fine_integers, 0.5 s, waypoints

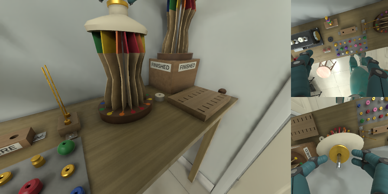R 514 -67 1076, 0 -1 -100, -13 99 -1, 55, tips 0 -36 134, 12 35 135, -12 36 135. L 339 321 1127, 1 0 -100, 0 -100 0, 126, tips 0 75 145, 12 -74 147, -12 -74 147. Base. Head -19 27. Camera 187 -30 971, 84 -29 -45, -32 -95 0
51420,-6729,107635,2019,-31324,145,5465,0,-3619,13420,1152,3536,13508,-1152,3576,13538,33934,32128,112680,31366,29,156,12610,0,7514,14544,1151,-7407,14654,-1152,-7407,14654,0,0,0,-3303,4712

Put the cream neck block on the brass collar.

51097,-7373,114633,2547,-31299,124,5488,0,-3630,13413,1151,3525,13518,-1152,3615,13526,33928,32130,112682,31366,29,158,12610,0,7514,14544,1151,-7407,14654,-1151,-7407,14654,-6,-11,0,-3288,4692
